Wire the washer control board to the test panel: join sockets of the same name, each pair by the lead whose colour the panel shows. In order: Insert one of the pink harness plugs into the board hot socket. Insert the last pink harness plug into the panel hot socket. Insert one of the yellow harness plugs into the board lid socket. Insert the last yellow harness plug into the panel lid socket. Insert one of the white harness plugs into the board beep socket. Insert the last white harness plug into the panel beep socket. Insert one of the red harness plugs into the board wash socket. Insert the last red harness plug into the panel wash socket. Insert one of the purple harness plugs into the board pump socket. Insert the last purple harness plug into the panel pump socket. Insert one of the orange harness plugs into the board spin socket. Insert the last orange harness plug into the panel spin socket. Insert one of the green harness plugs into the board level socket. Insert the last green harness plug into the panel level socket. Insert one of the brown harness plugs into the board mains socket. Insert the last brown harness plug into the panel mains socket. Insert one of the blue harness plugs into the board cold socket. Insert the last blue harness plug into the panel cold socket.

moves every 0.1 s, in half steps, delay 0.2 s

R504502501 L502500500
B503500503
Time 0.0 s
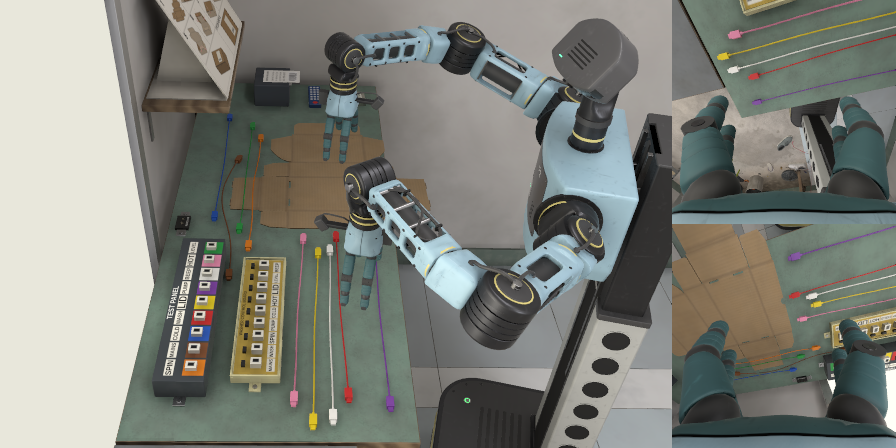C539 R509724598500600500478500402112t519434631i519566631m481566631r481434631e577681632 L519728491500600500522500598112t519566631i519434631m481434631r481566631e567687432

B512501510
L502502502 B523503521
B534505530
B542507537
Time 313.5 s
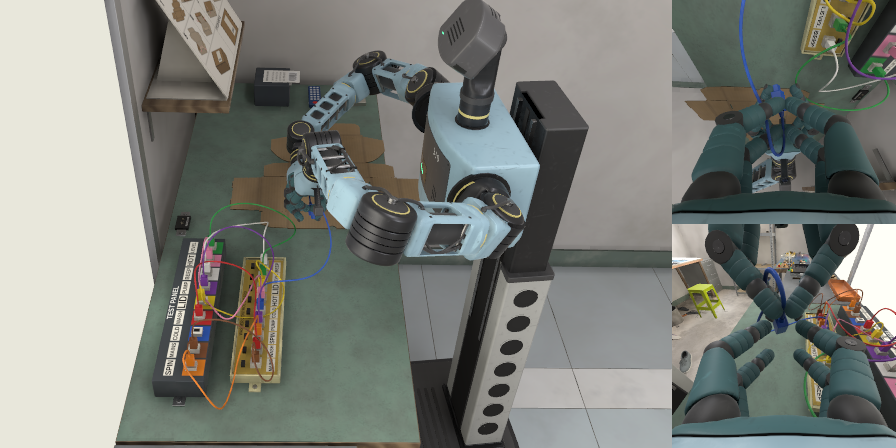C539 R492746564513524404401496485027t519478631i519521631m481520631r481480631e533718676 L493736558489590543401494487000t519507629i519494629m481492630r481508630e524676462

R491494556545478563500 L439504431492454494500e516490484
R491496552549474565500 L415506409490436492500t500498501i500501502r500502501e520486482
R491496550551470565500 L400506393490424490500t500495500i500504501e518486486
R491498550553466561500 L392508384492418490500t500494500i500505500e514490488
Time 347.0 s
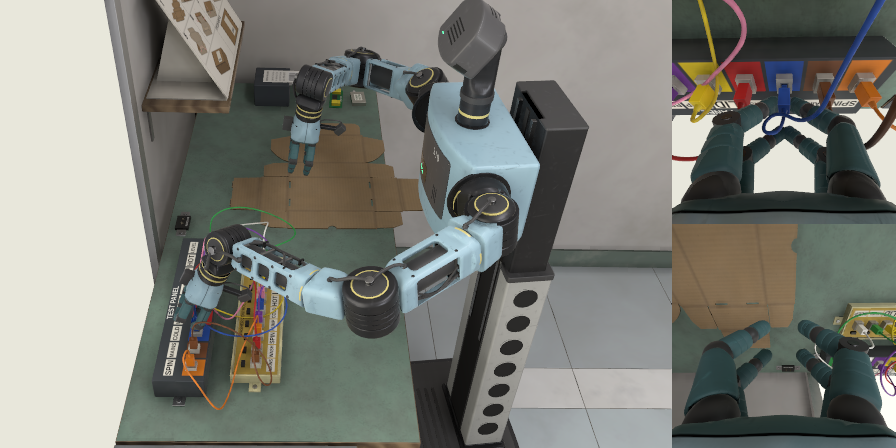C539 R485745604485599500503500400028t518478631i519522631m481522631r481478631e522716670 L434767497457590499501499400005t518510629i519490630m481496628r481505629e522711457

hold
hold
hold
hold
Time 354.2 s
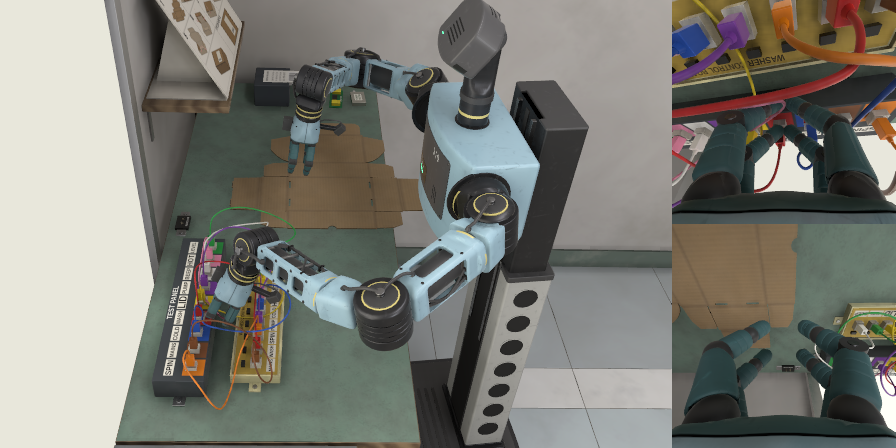C539 R485745604485599500503500400028t518478631i519522631m481522631r481478631e522716670 L449772505462592506484500401001t518509631i519492632m481493632r481507632e527711451

L516494516t500496499i500505498m500505498r500495498
L522492524t500483491i500525486m500525485r500475486
L526492530500498500500t500471482i500540469m500540468r500460469
L528492534500496498500t500465473i500548454m500547453r500453453
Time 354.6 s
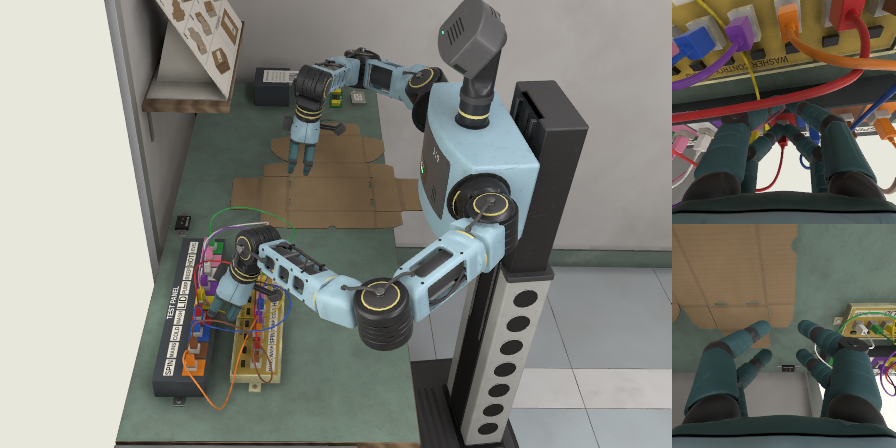C539 R485745604485599500503500400028t518478631i519522631m481522631r481478631e522716670 L450771507462592506484500401000t519508633i519492633m481494633r481506633e527711451

L528490534500490494500t500467475i500546455r500454454
L528490534500486492500m500546454
L528490532500482492500
L526492530500482492500
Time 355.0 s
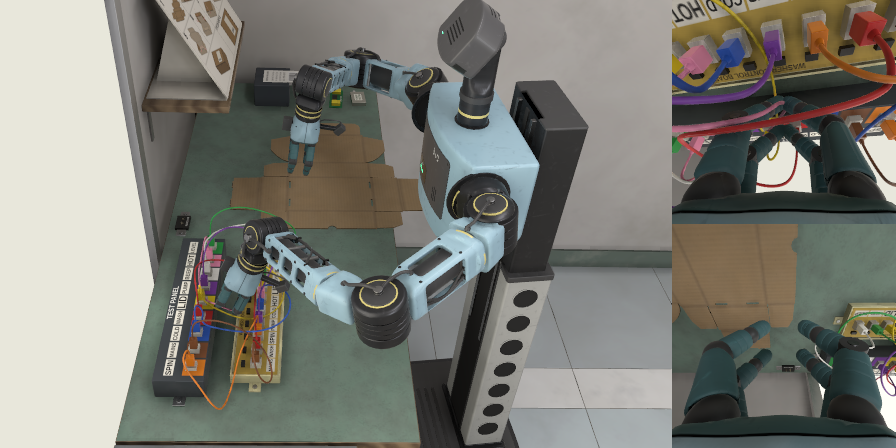C539 R485745604485599500503500400028t518478631i519522631m481522631r481478631e522716670 L454770512463593505487500401000t519504631i519495632m481496632r481504632e525711453

L524494524498484492500
L522494518498488492500
L518496510
Li500545456
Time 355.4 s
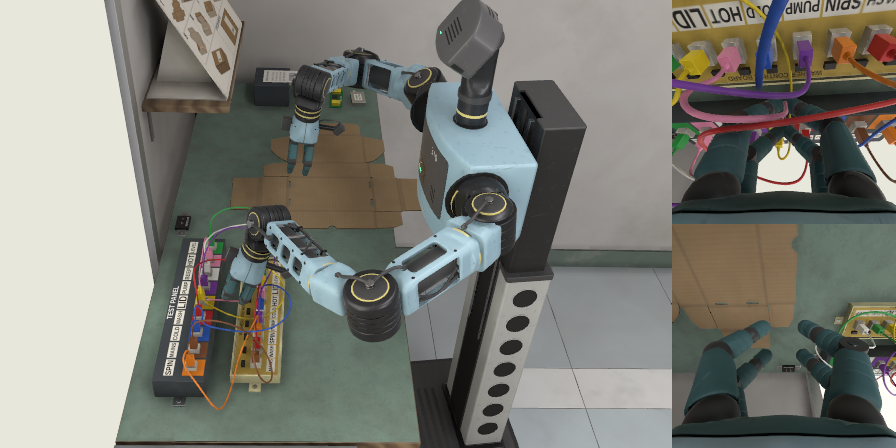C539 R485745604485599500503500400028t518478631i519522631m481522631r481478631e522716670 L456769517466594502496500400000t519504630i519495632m481496632r481504632e523711456

L502502502
Le496492504
hold
hold
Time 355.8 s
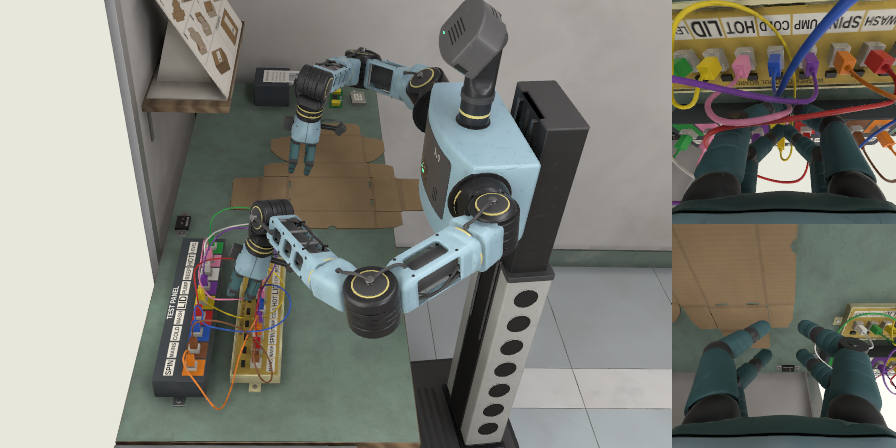C539 R485745604485599500503500400028t518478631i519522631m481522631r481478631e522716670 L458768518468595501498500400000t519504630i519495632m481496632r481504632e522710457

hold
L502502500t500469477i500545457m500546455r500455456
Lt500478485i500535471m500536470r500464470
Lt500498496i500510491m500510491r500490491
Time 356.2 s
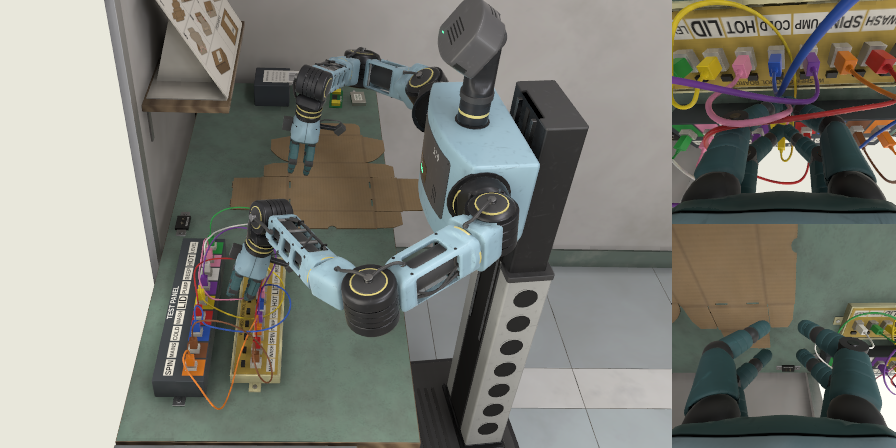C539 R485745604485599500503500400028t518478631i519522631m481522631r481478631e522716670 L458768518468595500498500400000t519504630i519495632m481496632r481504632e522710457

L502500500t500513500i500489498m500488498r500512498
L502492500t500515501i500485500m500486499r500514499
L502482498t500515502i500484501
L504464498t500507501i500487501
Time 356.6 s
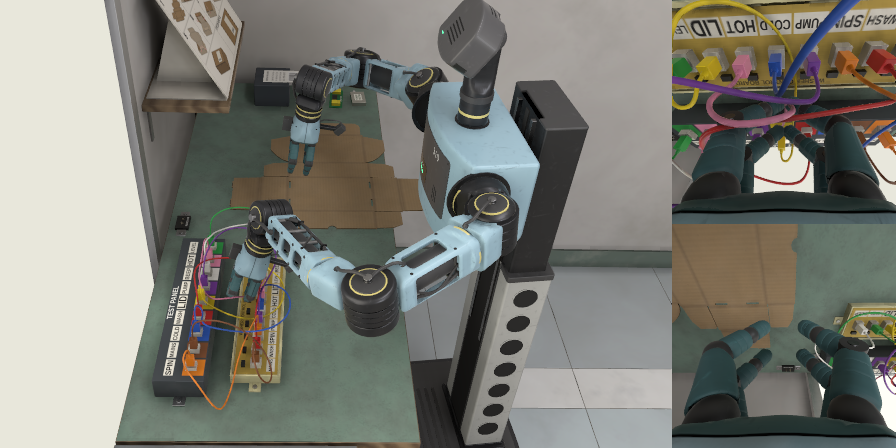C539 R485745604485599500503500400028t518478631i519522631m481522631r481478631e522716670 L458768518468595500498500400010t519514630i519488630m481489630r481511630e522710457

L506444500t500504500i500488500m500494500r500506500
L512420500t500501500i500491500r500504500
L522400502500500502500
L540388509500498510500i500497500
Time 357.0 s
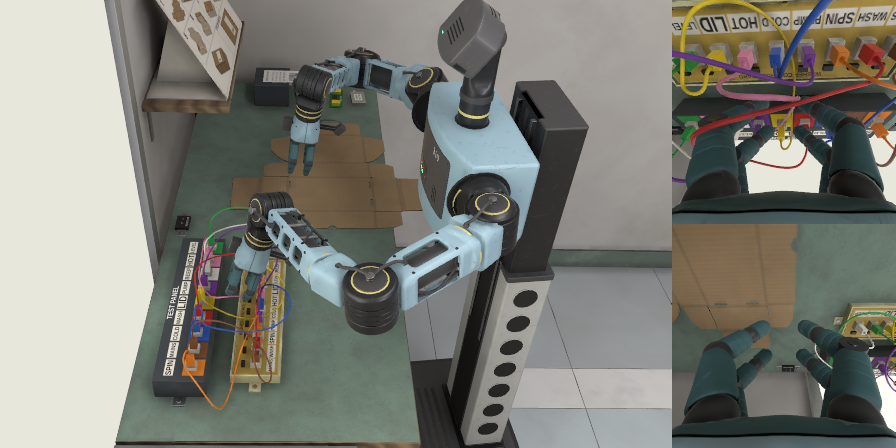C539 R485745604485599500503500400028t518478631i519522631m481522631r481478631e522716670 L458760518468595501498500400032t519522631i519474631m481480631r481520631e522707456

L562388517500496520500i500499500e518452476
L590400527500494534500i500501500e524452472
L608414534499494544500i500505500e524460474
L602438531501494544500i500506500
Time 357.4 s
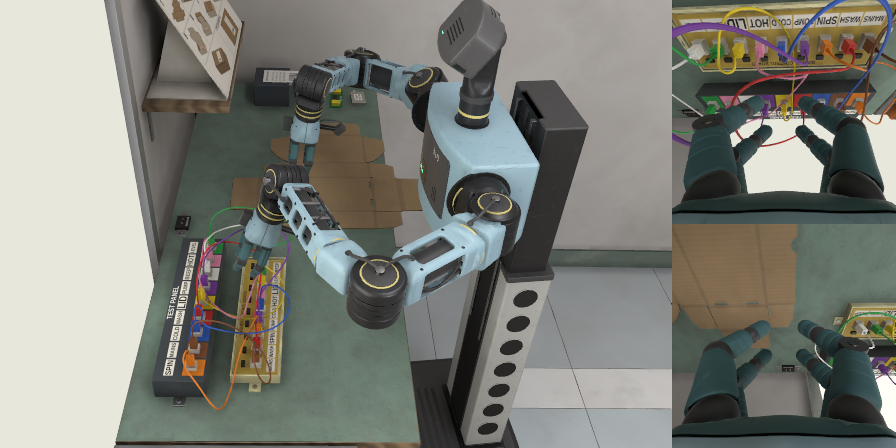C539 R485745604485599500503500400028t518478631i519522631m481522631r481478631e522716670 L466743520459591500499500400034t519522631i519472631m481479631r481522631e525700453

L582458527501496536500
L552476517
L528490508500498510500
hold
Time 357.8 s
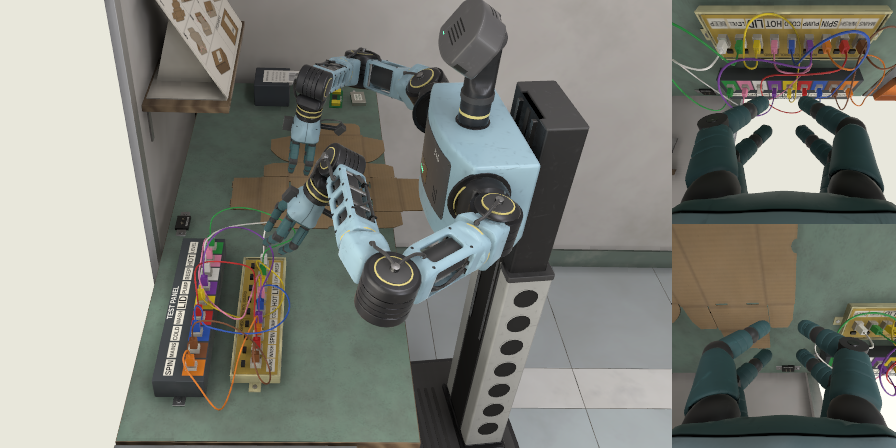C539 R485745604485599500503500400028t518478631i519522631m481522631r481478631e522716670 L479734525441581499502500400029t519522631i519477631m481478631r481522631e527696451

hold
hold
hold
hold
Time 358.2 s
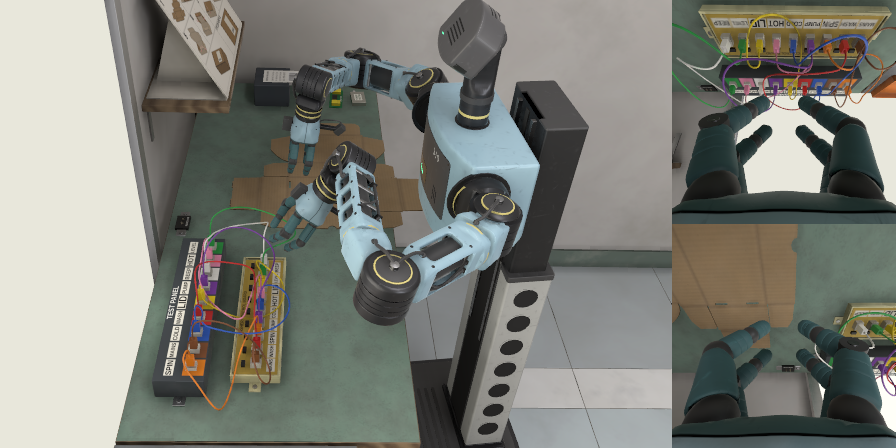C539 R485745604485599500503500400028t518478631i519522631m481522631r481478631e522716670 L480733525440580499503500400028t519522631i519478631m481478631r481522631e527696451

hold
hold
L486504498
L466508494500500496500t500495498i500507498m500507498r500493498
L430516489500500492500t500498500i500502500m500501500r500498500
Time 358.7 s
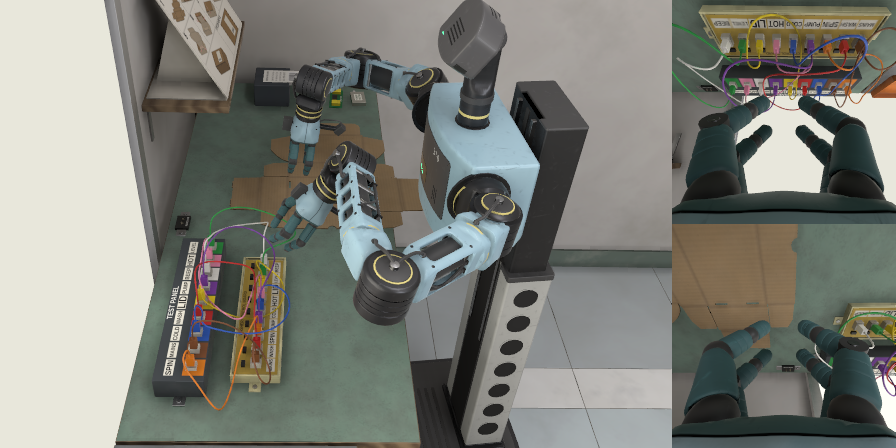C539 R485745604485599500503500400028t518478631i519522631m481522631r481478631e522716670 L480733525440580499503500400028t519522631i519478631m481478631r481522631e527696451

L398524485500500488500t500493498i500510497m500509497r500490497
L370530480500500486500t500502501i500499501m500498501r500501501
L356536476500500486500t500501501r500502501
L356546476502500484500m500496502r500505502e463510547
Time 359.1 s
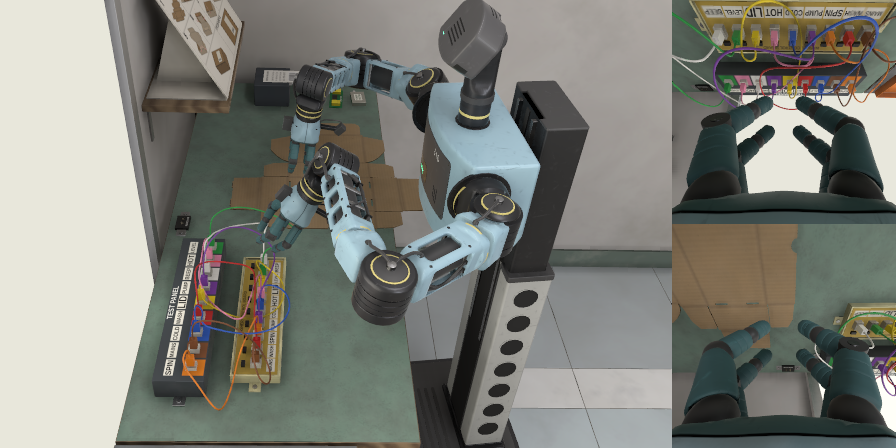C539 R485745604485599500503500400028t518478631i519522631m481522631r481478631e522716670 L469736524444583498503500400018t519517630i519484629m481483629r481516630e525698453

L364560478502500484500r500503501e461516553
L386578482502500486500
L410590487500500488500
L438586493500500490500
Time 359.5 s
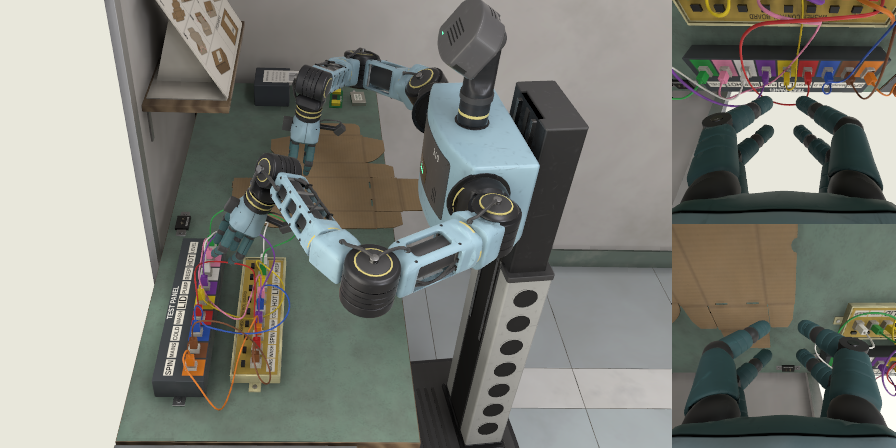C539 R485745604485599500503501400028t518478631i519522631m481522631r481478631e522716670 L446743520452588499503500400023t519520631i519481631m481480631r481520631e518701461

L460570495
L480546498
hold
hold
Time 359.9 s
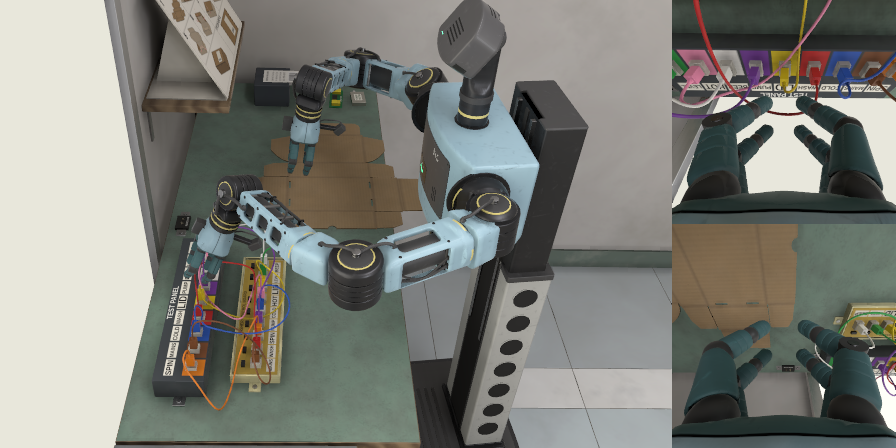C539 R485745604485599500503500400028t518478631i519522631m481522631r481478631e522716670 L436756519458591499503500400023t519520631i519480631m481480631r481520631e515706467

L502504498500500500500
hold
hold
L498510500
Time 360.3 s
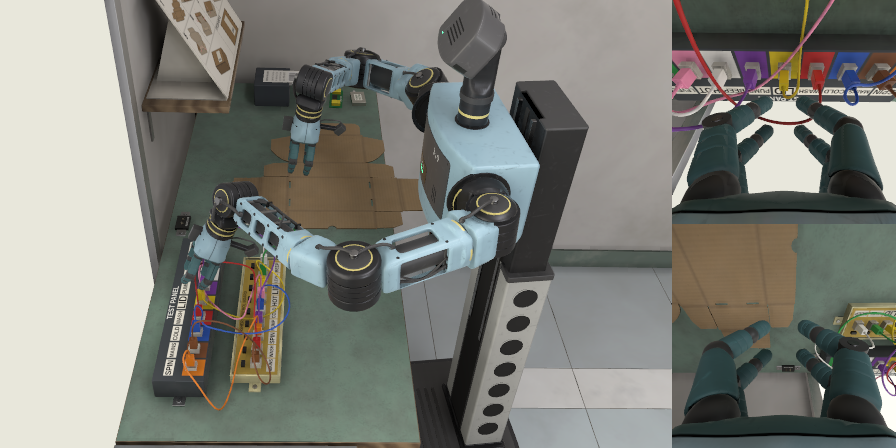C539 R485745604485599500503500400028t518478631i519522631m481522631r481478631e522716670 L435758519458591499503500400023t519520631i519480631m481480631r481520631e515706468

L492520498
L484536498
L478548498
L480548500
L484540498
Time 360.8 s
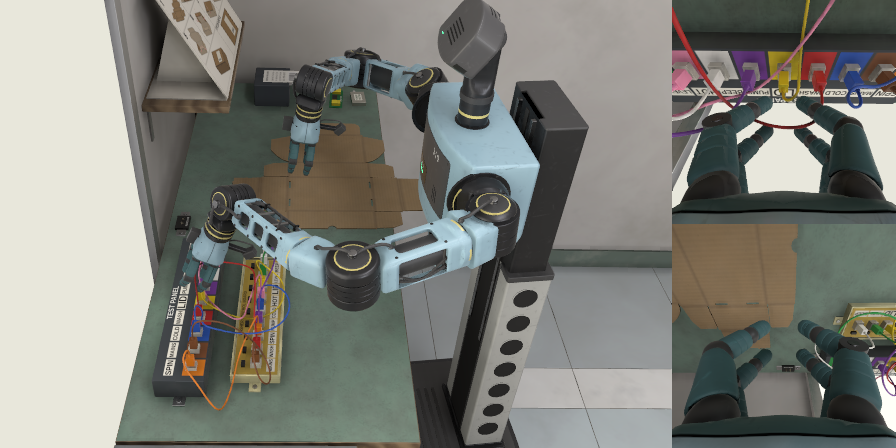C539 R485745604485599500503500400028t518478631i519522631m481522631r481478631e522716670 L434761519458591499503500400023t519520631i519480631m481480631r481520631e514708470

L496528500
L506518498
L514510498
L516508498
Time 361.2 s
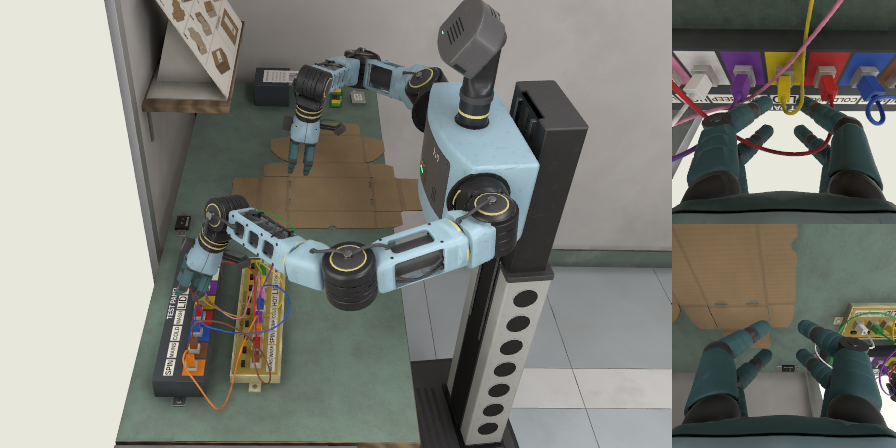C539 R485745604485599500503500400028t518478631i519522631m481522631r481478631e522716670 L431767519458591499503500400023t519520631i519480631m481480631r481520631e514710471

L514504498
hold
hold
L504502500t500495500i500505500m500505500r500495500
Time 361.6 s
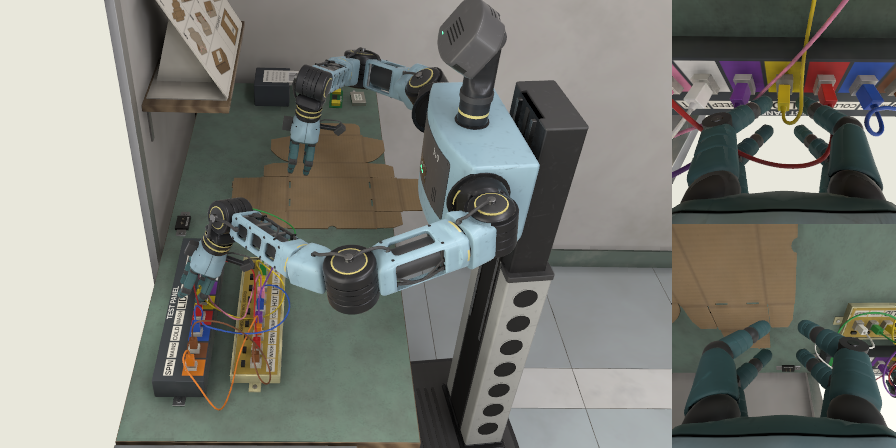C539 R485745604485599500503500400028t518478631i519522631m481522631r481478631e522716670 L433768519458591499503500400023t519520631i519480631m481480631r481520631e515711470

hold
Lt500494500m500505500r500495500
Lt500494500i500505500m500505500r500495500
Lt500494500i500505500m500505500r500495500
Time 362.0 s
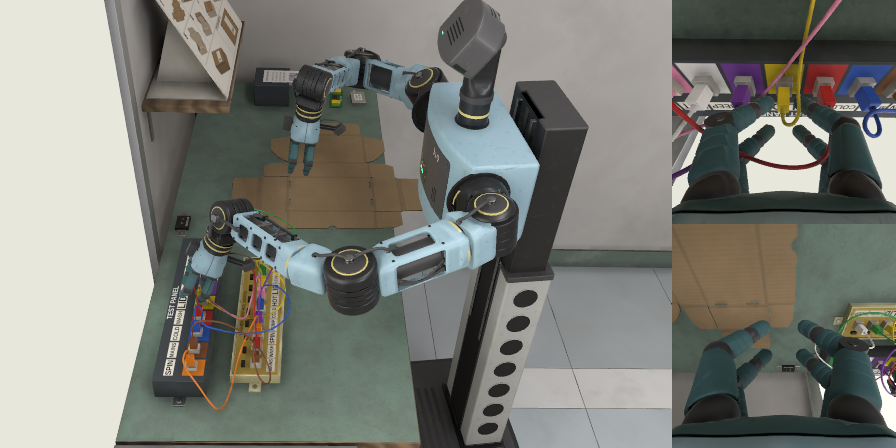C539 R485745604485599500503500400028t518478631i519522631m481522631r481478631e522716670 L433768519458591499503500400016t519516631i519484631m481484631r481516631e515711470

Lt500494500i500505500m500505500r500495500
Lt500499499i500499500m500505500r500495500
Li500499500m500505500r500495500
Lm500505500r500495500
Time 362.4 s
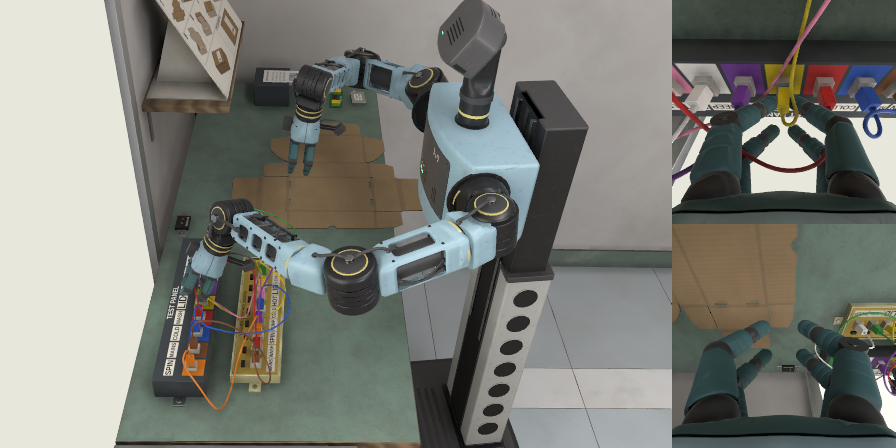C539 R485745604485599500503500400028t518478631i519522631m481522631r481478631e522716670 L433768519458591499503500400009t519512632i519487632m481488631r481512631e515711470

Lm500505500r500495500
Lm500505500r500495500
Lm500506500r500494500
Li500502499m500505499r500495499
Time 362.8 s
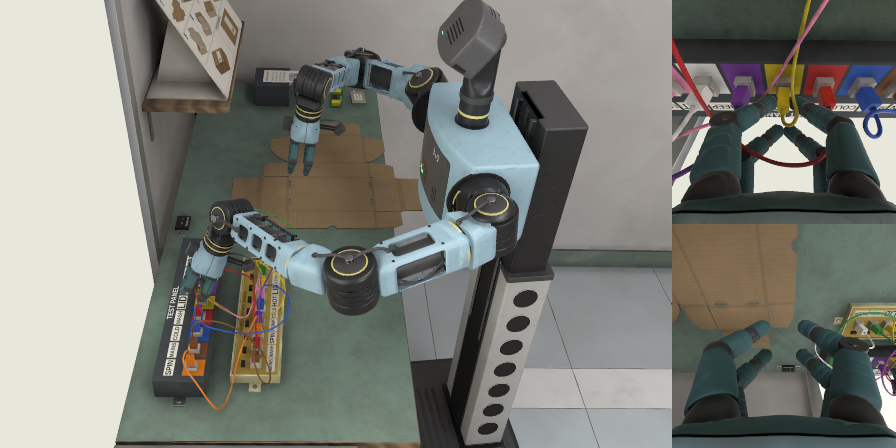C539 R485745604485599500503500400028t518478631i519522631m481522631r481478631e522716670 L433768519458591499503500400011t519513631i519486632m481493632r481507632e515711470

Lt500486494i500521490m500521488r500479488
Lt500474486i500538476m500537471r500463471
Lt500467477i500545462m500545455r500455455
Lt500469478m500544456r500456456
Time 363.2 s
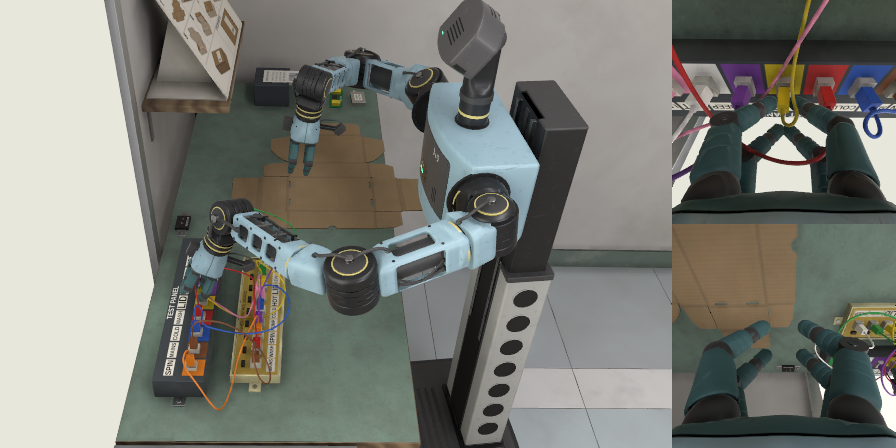C539 R485745604485599500503500400028t518478631i519522631m481522631r481478631e522716670 L433768519458591499503500400007t519511631i519488631m481495632r481505632e515711470

Lm500544457
Lr500457457
Lt500470479
hold
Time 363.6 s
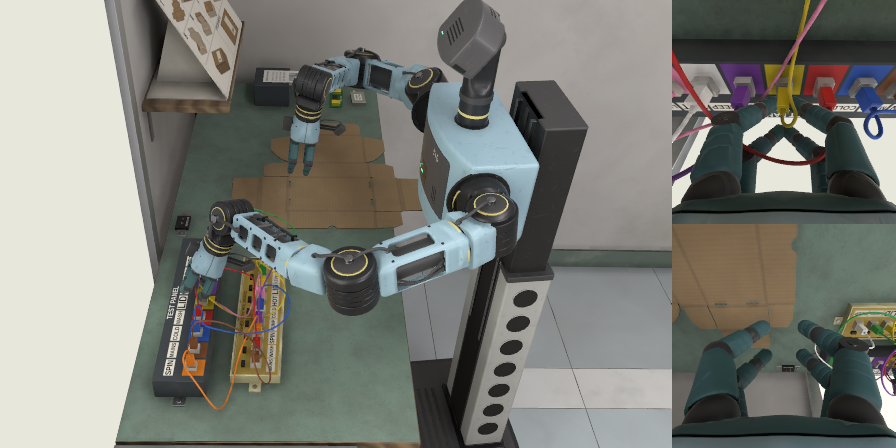C539 R485745604485599500503500400028t518478631i519522631m481522631r481478631e522716670 L433768519458591499503500400005t519510630i519489631m481495632r481504632e515711470

hold
hold
hold
L504496498
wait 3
L504506498
L504514496
L504524496
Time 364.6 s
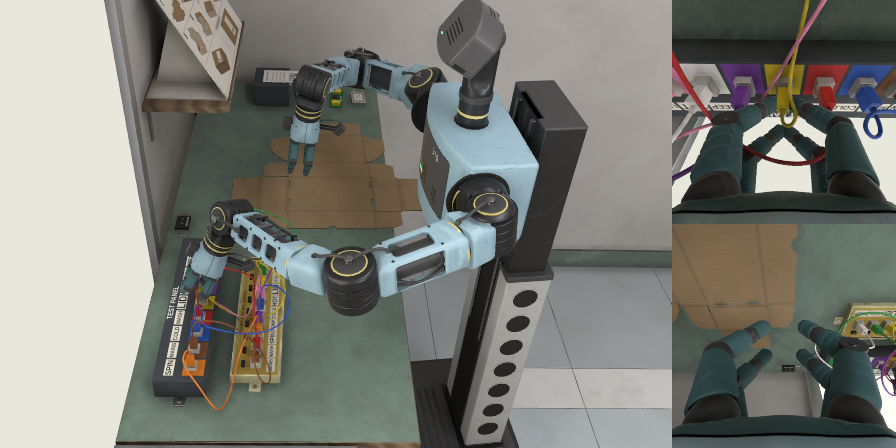C539 R485745604485599500503500400028t518478631i519522631m481522631r481478631e522716670 L433768519458591499503500400005t519509630i519489631m481495632r481504632e515711470

L504530496
L502530496
L500526496
L500514496
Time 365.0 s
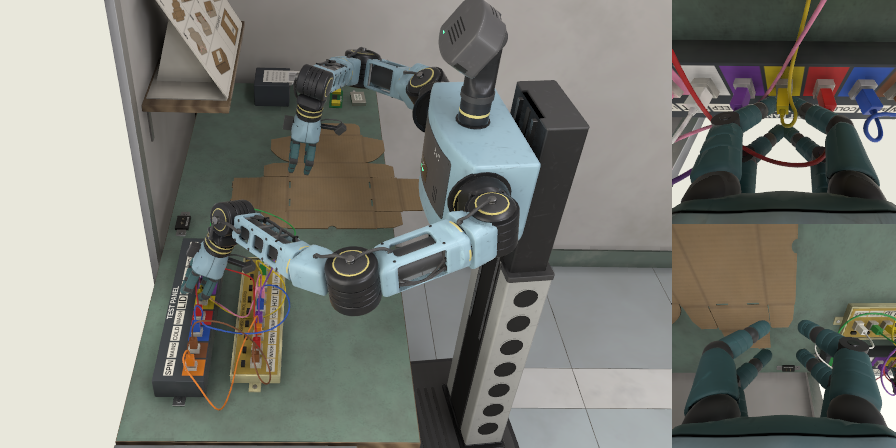C539 R486745604485599500503500400028t518478631i519522631m481522631r481478631e522716670 L433769519457590499503500400005t519509629i519489630m481495632r481504632e515712470

L500504498
L500502498
L502502498
hold
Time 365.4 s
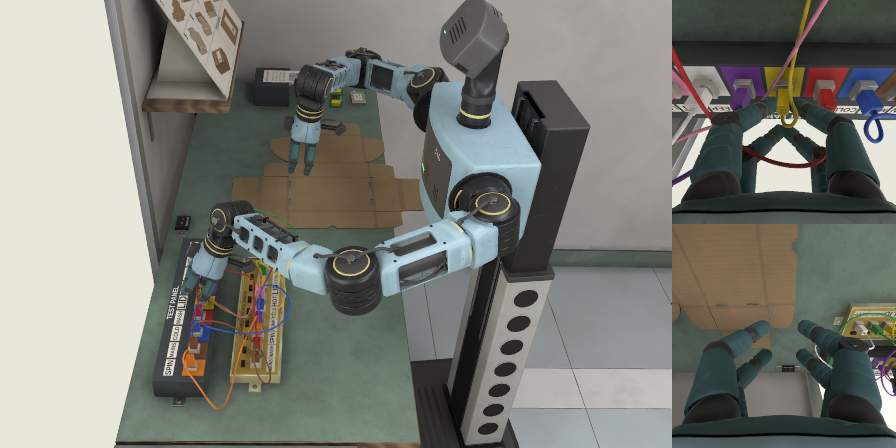C539 R485745604485599500503500400028t518478631i519522631m481522631r481478631e522716670 L433769519458591499503500400005t519510629i519489630m481495632r481504632e515712470

hold
hold
L502504498t500473483i500540468m500540463r500460463
L500504498t500486493i500524486m500522483r500478483
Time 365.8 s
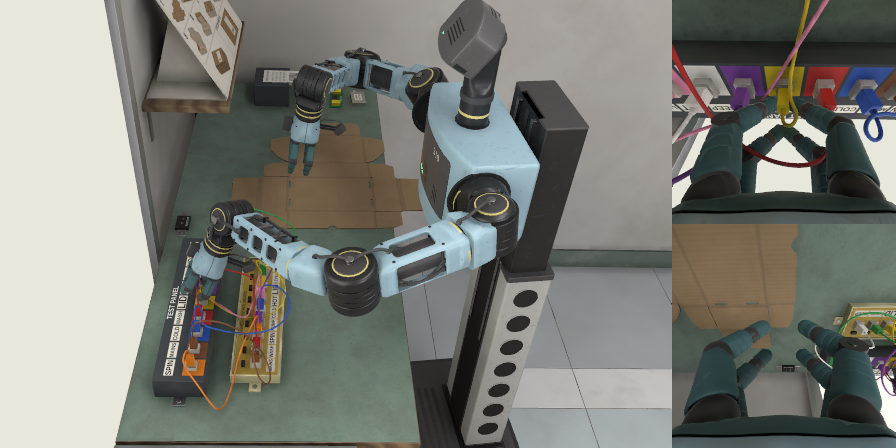C539 R485745604485599500503500400028t518478631i519522631m481522631r481478631e522716670 L433769519458591499503500400005t519510629i519489630m481495632r481504632e515712470

L498502498t500504500i500501498m500495497r500505497
L496496498t500510502i500491501m500485500r500515500e496488506
L498482498t499511502i500490501
L504462498t499509502i500490502
L520436498t500503501i500496501
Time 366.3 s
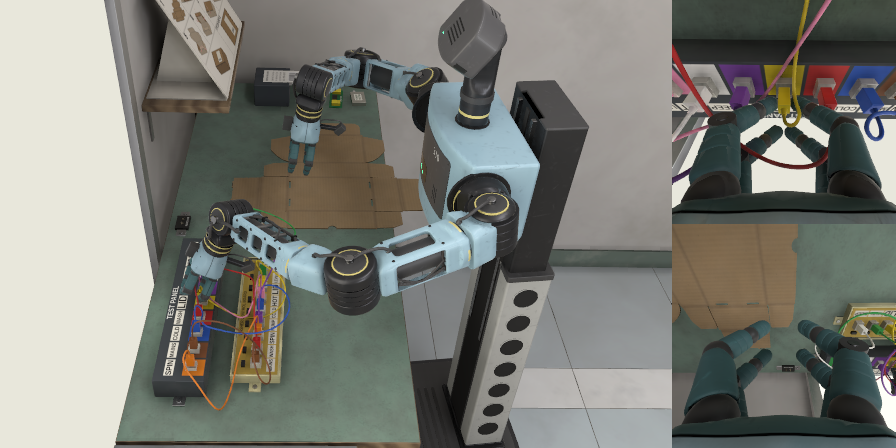C539 R485745604485599500503500400028t518478631i519522631m481522631r481478631e522716670 L433768519458591499503500400019t519518631i519483630m481485631r481514631e514711470

L536414499t500502500i500497500m500496500r500505500
L552396499i500499500m500497500
L564384501t500500499
L580388505500500504500r500501500
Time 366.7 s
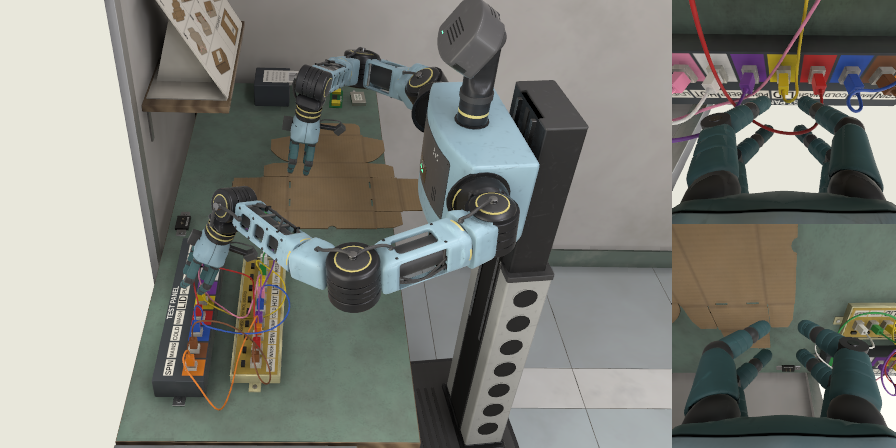C539 R485745604485599500503500400028t518478631i519522631m481522631r481478631e522716670 L437756519458591499503500400028t518522632i519478631m481479631r481521631e516706466

L598400509500500508500e531452452
L624424514500500514500
L646446520500500520500
L656464524500500522500
